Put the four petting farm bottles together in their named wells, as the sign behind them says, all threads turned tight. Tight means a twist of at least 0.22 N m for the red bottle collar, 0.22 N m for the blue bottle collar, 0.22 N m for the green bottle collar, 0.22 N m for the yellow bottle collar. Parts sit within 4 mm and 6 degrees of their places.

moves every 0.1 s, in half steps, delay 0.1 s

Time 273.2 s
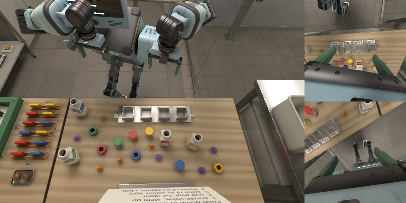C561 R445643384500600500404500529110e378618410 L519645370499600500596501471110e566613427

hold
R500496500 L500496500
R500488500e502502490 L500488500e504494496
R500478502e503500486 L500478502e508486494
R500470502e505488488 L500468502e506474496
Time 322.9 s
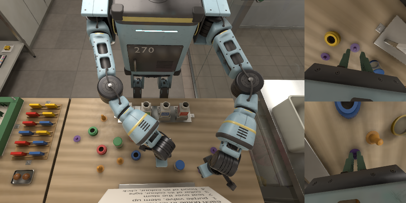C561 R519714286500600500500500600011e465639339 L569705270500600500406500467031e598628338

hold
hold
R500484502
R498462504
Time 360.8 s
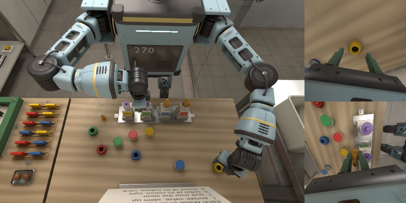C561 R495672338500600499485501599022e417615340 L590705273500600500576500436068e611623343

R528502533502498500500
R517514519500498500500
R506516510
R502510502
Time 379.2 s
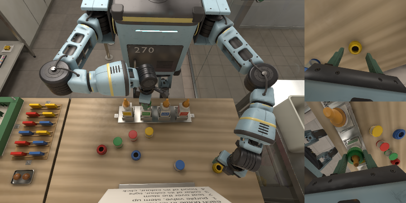C561 R502680346500600499482499402047e425619337 L590704273500600500576500436068e610623343

hold
hold
hold
R498504502
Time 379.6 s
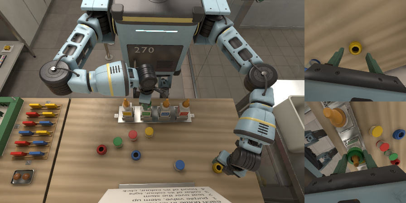C561 R502680346500600499482499402047e425619337 L589705273500600500576500435068e610624343

R498498502
R500496500
hold
R502502498
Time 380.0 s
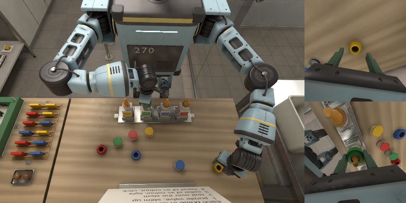C561 R502679346500600500482500402047e425619337 L590705273500600500576500436068e611623343

R500508498
R500510500
R500512500
hold
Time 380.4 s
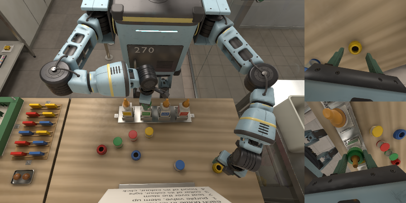C561 R502680346500600500482500402047e425619337 L590704273500600500576500436068e610623343

hold
hold
R498502500
R498496500
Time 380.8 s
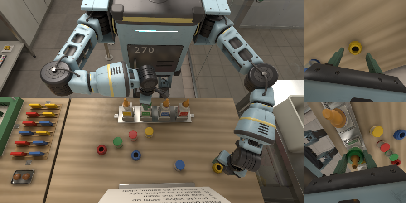C561 R502680346500600500482500402047e425619337 L590705273500600500576500436068e610623343

R498496502
hold
R500504502
R500508500
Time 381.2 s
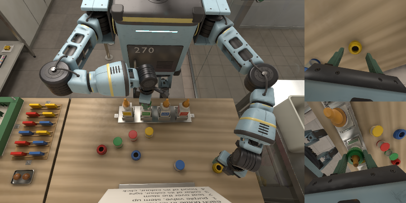C561 R502680346500600500482500402047e425619337 L590704273500600500576500436068e611623343

R500508500
R500508500
hold
hold
R500508500502522500500
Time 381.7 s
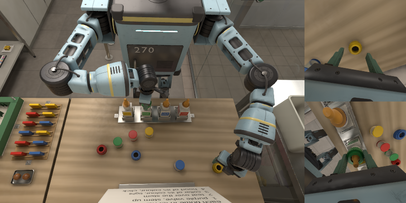C561 R502680346500600499482499402047e425619337 L590705273500600500576500436068e610623343

R498508500502548500500
R498508500502574502500
R498508502502592502500e502504500
R498508502502602500500e500504500
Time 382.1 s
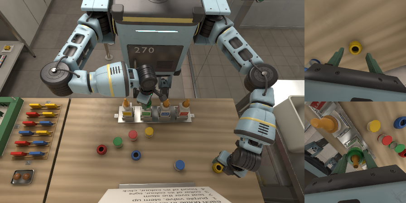C561 R502681346500600499452499412047e425620337 L590705273500600500576500436068e610623343

R498504502500604500500e498506500
R500504502500604500500
R500504502502604500500
R500504502502602498500
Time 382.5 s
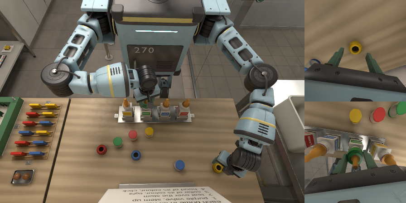C561 R502681346500600499404500472047e425621337 L589705273500600500576500436068e610623343

R500504502502604498500e498506502
R500504502502604498500
R502504502500604500500
R502504502500604500500
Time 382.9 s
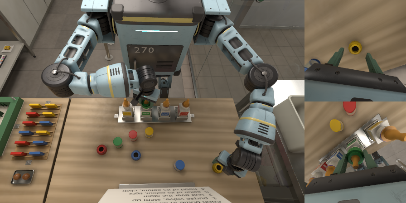C561 R502681346500600500412500547047e425623338 L590704273500600500576500436068e610623343

R502504502500602498500
R500504502500602498500
R500504502500604498500e496506500
R502504500500604498500
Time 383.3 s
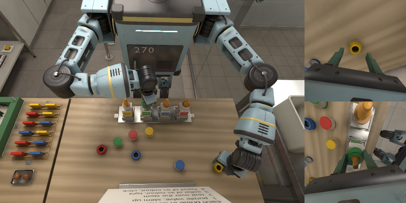C561 R502681346499600500471500596047e425625338 L589705273500600500576500436068e610623343

R502504500500604498500
R500504500500602498500
R500504500498604498500
R502504500498604500500
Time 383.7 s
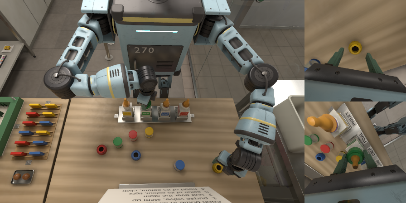C561 R502681346500600501547500588047e425627338 L590705273500600500576500436068e611623343

R502504500500604500500e500506502
R500504500500602498500
R500504500498602500500
R500504500500604500500
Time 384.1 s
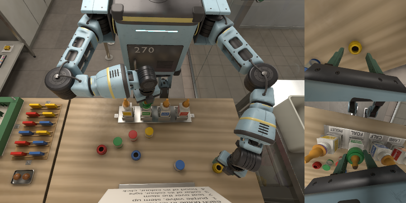C561 R502681346500600500596500529047e424628338 L590704273500600500576500436068e610623343

R500504500500604500500
R500504500500604500500
R500504500500600500500e500508500
R500504500500586500500
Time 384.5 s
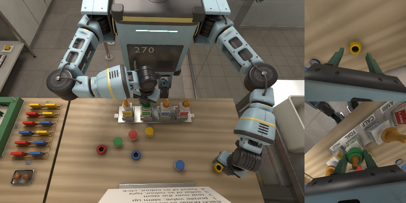C561 R502681346500600500589500454047e425631339 L590705273500600500576500435068e610623343

R500504500500568500500
R500504500500548500500
R500504500500530500500
R500504500500514500500
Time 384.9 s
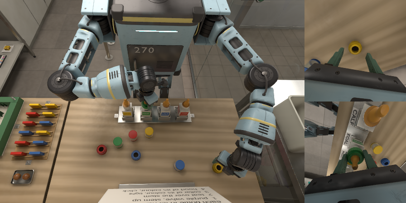C561 R502682346500600500553500415047e425632339 L590705273500600500576500436068e610623343

hold
hold
R498504500500500500511
hold
